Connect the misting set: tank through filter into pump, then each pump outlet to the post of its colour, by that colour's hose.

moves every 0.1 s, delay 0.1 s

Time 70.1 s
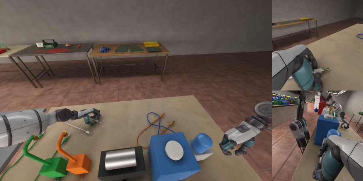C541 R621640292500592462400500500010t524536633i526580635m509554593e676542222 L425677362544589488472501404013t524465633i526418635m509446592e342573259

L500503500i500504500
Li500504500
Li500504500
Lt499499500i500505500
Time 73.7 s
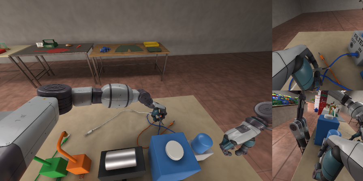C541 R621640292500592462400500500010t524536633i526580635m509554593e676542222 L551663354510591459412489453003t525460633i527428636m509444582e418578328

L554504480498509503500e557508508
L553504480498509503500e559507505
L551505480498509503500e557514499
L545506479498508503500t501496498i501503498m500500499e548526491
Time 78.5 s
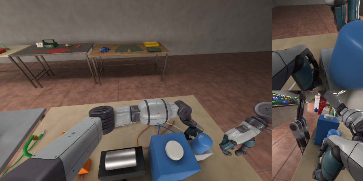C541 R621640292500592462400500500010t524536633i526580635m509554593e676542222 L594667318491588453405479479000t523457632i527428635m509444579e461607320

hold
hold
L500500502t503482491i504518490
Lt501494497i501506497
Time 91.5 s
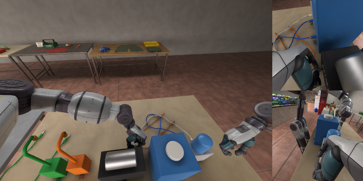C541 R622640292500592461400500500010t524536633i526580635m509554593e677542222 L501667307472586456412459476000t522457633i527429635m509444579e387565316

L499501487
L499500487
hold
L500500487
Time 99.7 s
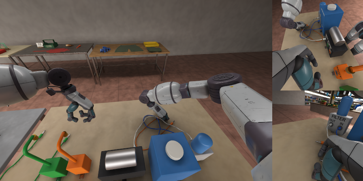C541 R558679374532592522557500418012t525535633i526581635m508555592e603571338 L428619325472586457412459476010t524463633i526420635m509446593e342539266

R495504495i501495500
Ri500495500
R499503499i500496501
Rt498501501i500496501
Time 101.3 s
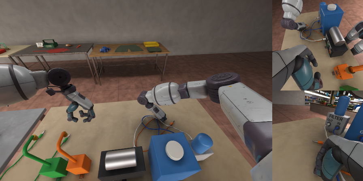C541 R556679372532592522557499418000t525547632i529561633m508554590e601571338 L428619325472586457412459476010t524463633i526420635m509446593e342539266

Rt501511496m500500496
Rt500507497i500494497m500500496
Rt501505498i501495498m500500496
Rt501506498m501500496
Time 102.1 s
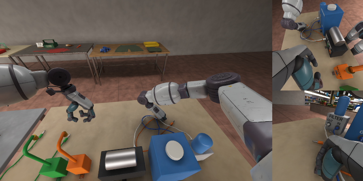C541 R556678372532592522557499418000t524548633i528562634m509554581e601571339 L428619325472586457412459476010t524463633i526420635m509446593e342539266

Rt500486502i497520501m500499509
Rt500489501m499501508
Rt500493500
Rt500496500
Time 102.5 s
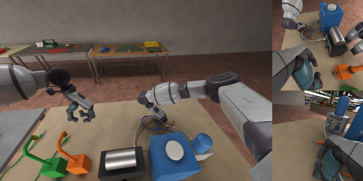C541 R556678372532592522557499418009t524537634i526580635m509553590e601571339 L428619325472586457412459476010t524463633i526420635m509446593e342539266

Rt500497500
R500500500t500499500
R500499500
R500498500t500501500
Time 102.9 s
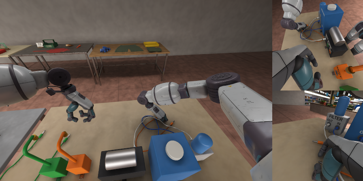C541 R556678372532592522557499418014t524534633i526582635m508554593e601571339 L428619325472586457412459476010t524463633i526420635m509446593e342539266

R500497500
R498494499
R495489496
R491485493
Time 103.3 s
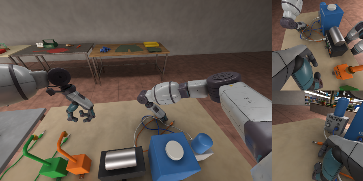C541 R555676371532592522557499418013t524534633i526582635m508554593e602570339 L428619325472586457412459476010t524463633i526420635m509446593e342539266

R487484491
R488488492
R494494495
R499499499
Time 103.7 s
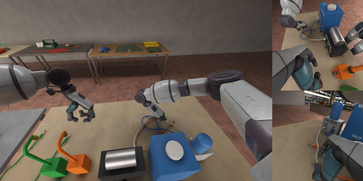C541 R551670368532592522557500418013t524534633i526582635m508554593e602568339 L428619325472586457412459476010t524463633i526420635m509446593e342539266

hold
hold
R502503504499506500500t500503500i500497500e496501501
R504507508497512499500t500504500i501495500e490499504
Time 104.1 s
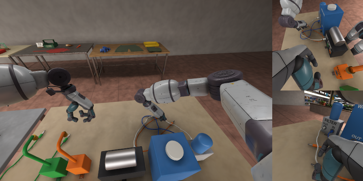C541 R551670368533592521556499417013t524534633i526582635m508554593e601568339 L428619325472586457412459476010t524463633i526420635m509446593e342539266

R506512509496514498500t500504500e485499506
R506516509496513498500i500496500e487505504
R504514506t500502500i500498500
R502511502499502500500i500497500
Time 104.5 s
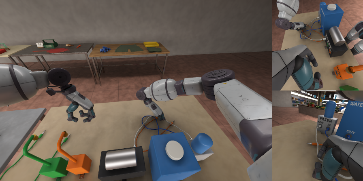C541 R553675371538592510539493408007t524538633i526577635m508554593e596568341 L428619325472586457412459476010t524463633i526420635m509446593e342539266

R501508500t500503500i501495500
R500505500t500503500
R499504500t500504500i499500500
Rt500504500i500501500
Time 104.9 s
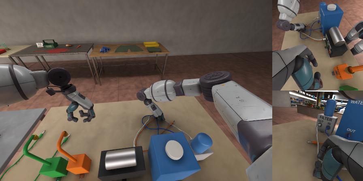C541 R553678372538592509539493408003t524541633i527574635m508554593e595571342 L428619325472586457412459476010t524463633i526420635m509446593e342539267

Rt500500499i500498499
Rt500501498i500496499m500500498
Ri500495499m501500496
hold
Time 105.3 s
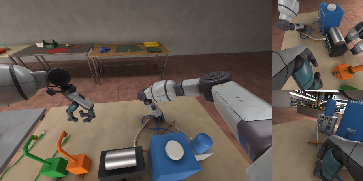C541 R553678372538592509539493408001t524543632i527575634m508554592e595571341 L428619325472586457412459476010t524463633i526420635m509446593e342539267

Rm500500497
Rm500500498
Rt500502500m500500498
Rt500502499i500495499m500500497
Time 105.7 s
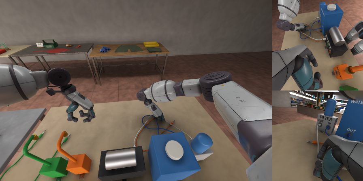C541 R553678372538592509539493408001t524543632i527574634m509555588e595571341 L428619325472586457412459476010t524463633i526420635m509446593e342539267

Rt501503499i501495499
R499501502t501503499i501494499m500500497
R499500502t501504499
R499499502i501493498m500500498
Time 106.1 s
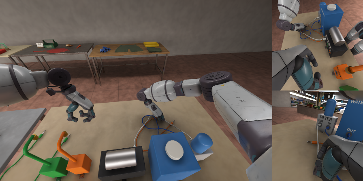C541 R553678371538592509539493408000t525545632i527573634m509555584e595571341 L428619325472586457412459476010t524463633i526420635m509446593e342539267

Rt500505498i501493497m500500498
Rt500505498i501492497
Rt500506498i501491497m500501498
Ri501491496m500501498
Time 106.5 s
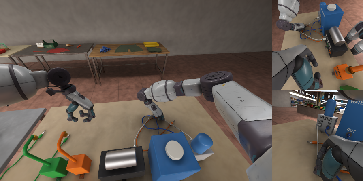C541 R553678371538592509539493408000t525547631i527572635m509555582e595571341 L428619325472586457412459476010t524463633i526420635m509446593e342539266

Rt501506497i502490495m500501498
Rt500507497i502489495m500500498
Rm500500498
hold
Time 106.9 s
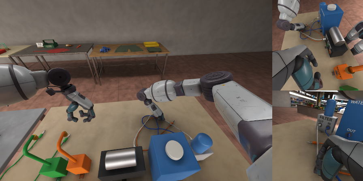C541 R554678371538592509539493408000t525549631i527571635m509556580e595571341 L428619325472586457412459476010t524463633i526420635m509446593e342539266

R501500504i502489495
R505498507
R508497512
R510497518t501507497
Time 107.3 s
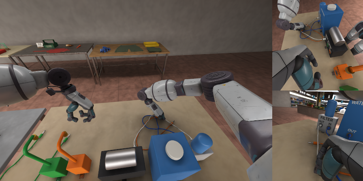C541 R555677373538592509539493408000t525549632i527570636m509556579e596570341 L428619325472586457412459476010t524463633i526420635m509446593e342539266

R512499523i502488494
R512499527
R512500530e491497503
R511500533t500505497i503484491
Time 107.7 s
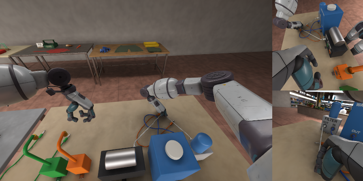C541 R561676382538592509539493408000t525551631i527571636m509556579e596570341 L428619325472586457412459476010t524463633i526420635m509446593e342539267

R510502525t501505497i502492495m500500501
R508505514t500498499i500501498m500499506
R505503507t500489502i499510500m500498510
Rt500487502i498514501m500500508
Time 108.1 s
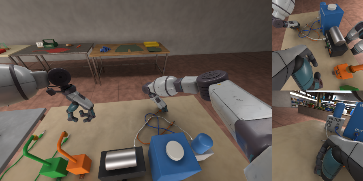C541 R565677391538592509539493408000t525547632i528568634m509555582e592571342 L428619325472586457412459476010t524463633i526420635m509446593e342539266

R500498500t499488501i498513501m500501508
R500494500i499506501m500500505
R499490500t500498499
R499488499
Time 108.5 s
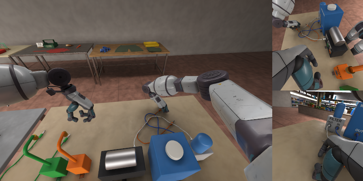C541 R565676391538592509539493408013t524535633i526582635m509555592e592570342 L428619325472586457412459476010t524463633i526420635m509446593e342539266

R495489496501500500500
R488492493502500501500
R481495490502500501500e499495502
R476497488503500501500e496496503
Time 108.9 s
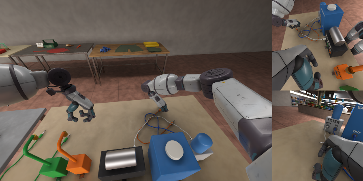C541 R561672389537592511539496408013t524535633i526582636m509554593e594568342 L428619325472586457412459476010t524463633i526420635m509446593e342539266

R475499488503500501500e496498502
R478499489502501502500e496499501
R484500491501501501500
hold
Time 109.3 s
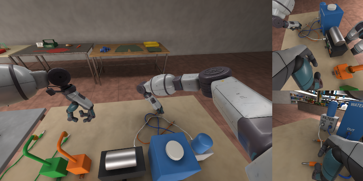C541 R551671384536592515539500408013t524535633i526582636m509554593e592566343 L428619325472586457412459476010t524463633i526420635m509446593e342539266

R499501499
R501500501500500501500
hold
hold
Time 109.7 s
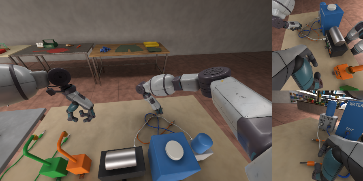C541 R550671384535592515539500408013t524535633i526582636m509554593e592566343 L428619325472586457412459476010t524463633i526420635m509446593e342539266

R504503502500495500500
R509506505500490499500
R512510506500487499500
R511513505500488500500
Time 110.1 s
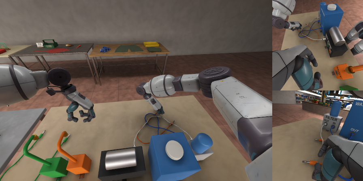C541 R553673386534592519547500412013t524535633i526582636m509554593e592566343 L428619325472586457412459476010t524463633i526420635m509446593e342539266

R507513503500493500500
R502511501t500501500i501498499
R500508500t500505500i501494499
R500505500
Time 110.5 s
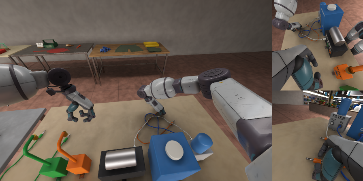C541 R555678387533592521555500417012t524535633i526581635m509554593e593568342 L428619325472586457412459476010t524463633i526420635m509446593e342539266

Ri500495500
R500501500i500496500
Ri500496500
Rt500502500i501495500
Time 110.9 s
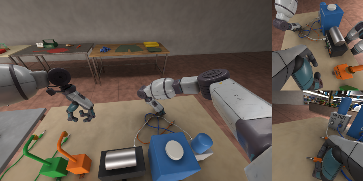C541 R555679387533592522555500416004t525540633i527575635m509554593e592569342 L428619325472586457412459476010t524463633i526420635m509446593e342539266

Rt499503500i500498500
Rt500501499 L500500500
Rt500506497i501494496m500500497
Rt501511495i502489494m500499496
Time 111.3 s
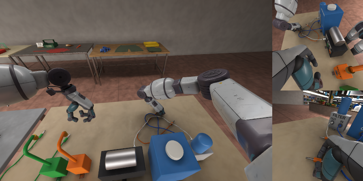C541 R555679387533592521555500416003t525540633i527573635m509554593e592569342 L428619325472586457412459476010t524463633i526420635m509446593e342539266

R500499500t501510496i502490495
R499493501t500507498i501494498m500500496
R497485502500501500500t501505499i501496499m500500496
R490480507501505500500m500500496e494490504
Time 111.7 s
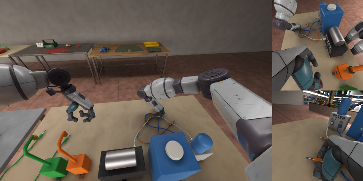C541 R555677387533592521555500416001t524541632i527571635m509554587e593568342 L428619325472586457412459476010t524463633i526420635m509446593e342539266

R483479512501510500500m500500496e485493506
R474482516501514501500m500500496e476499507
R467485519501517501500e469504507
R464489515501519501500t501506497i501494497m500501497e467507507
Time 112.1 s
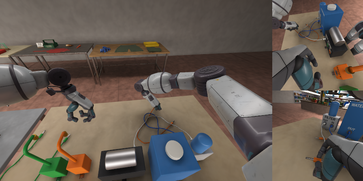C541 R546668393535592517540502409001t524541633i527572635m509554582e587566345 L428619325472586457412459476010t524463633i526420635m509446593e342539267

R463493508502520501500t501508497i501493496e469509505
R462495501502519500500t501509496i501491495m500501498e473509503
R460496495502519501500t501510496i501490495m500501498e476508502
R460500490502519501500t502511495i502489495e480509501
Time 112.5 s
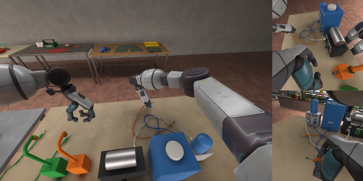C541 R530665394539592508512504401001t524542633i527571635m509555580e573569346 L428619325472586457412459476010t524463633i526420635m509446593e342539266

R461499490502519500500t502512495e484507500
R463499487502519500500t502513494i502488494e490506499
R465500482502519501500e497506498
R467498479502519501500e503504498
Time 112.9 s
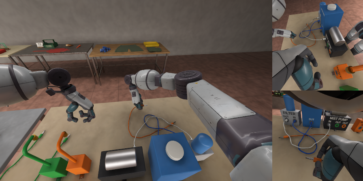C541 R513665388540592500483507402001t524542633i527571635m509556578e566572347 L428619325472586457412459476010t524463633i526420635m509446593e342539266

R469499476502519500500e506504498
R469501474502520500500e509506498
R469499475502520501500e510504498
R469498476502520501500e510503498
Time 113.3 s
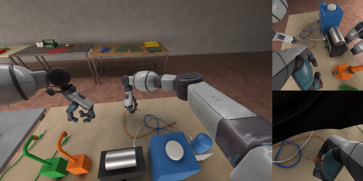C541 R499664378540591492456511411001t524542633i527571635m509556578e567575346 L428619325472586457412459476010t524463633i526420635m509446593e342539266

R469499475501519500500e510504498
R470499473501519500500e511504498
R473497472502519500500e516501498
R479492468504518500500e525495497
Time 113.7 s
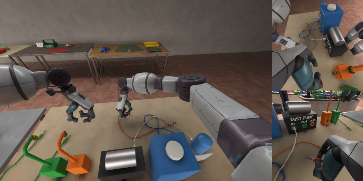C541 R485664366537591483432514428001t524542633i527571635m509556578e570576345 L428619325472586457412459476010t524463633i526420635m509446593e342539266

R486492462506518501500e531493497
R493490460507517500500e535489496
R498490459506517500500e533487495
R499498463504517499500e528491495
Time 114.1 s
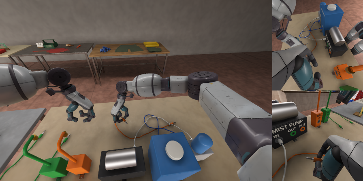C541 R479660351534592482417521449001t524542633i527571635m509556578e580572345 L428619325472586457412459476010t524463633i526420635m509446593e342539266

R499505469503518499500e522496495
R497510474501518499500e516500496
R493510476500519499500
R484510474498518500500
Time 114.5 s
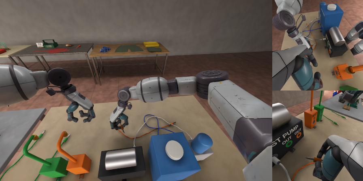C541 R478662338531592477407525474001t524542633i527571635m509556578e589570343 L428619325472586457412459476010t524463633i526420635m509446593e342539266

R476509470496517502500
R473508469495514503500
R476509470496511503500e493511499
R485509475498507502500e495508499
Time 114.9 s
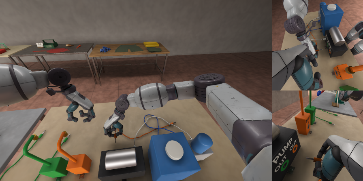C541 R468666324523591465403523495001t524542633i527571635m509556578e588574342 L428619325472586457412459476010t524463633i526420635m509446593e342539266

R494508480499503502500e499506499
R499505489t502512495i502490495e501505499
R500502496t501508497i501494497
Rt501506498i501495498
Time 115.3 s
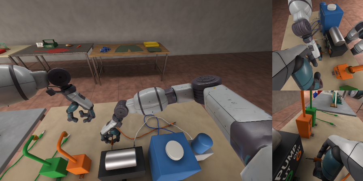C541 R465669317520591463402521500001t524542633i527571635m509556578e587576342 L428619325472586457412459476010t524463633i526420635m509446593e342539266

hold
hold
Ri501495498
Rt501505498
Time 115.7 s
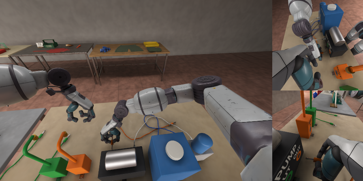C541 R465669317520591463402521499002t524541633i527572635m509556578e587577342 L428619325472586457412459476010t524463633i526420635m509446593e342539266

Rt501504498i500496498
hold
Rt501504499m500500501
Ri501496499
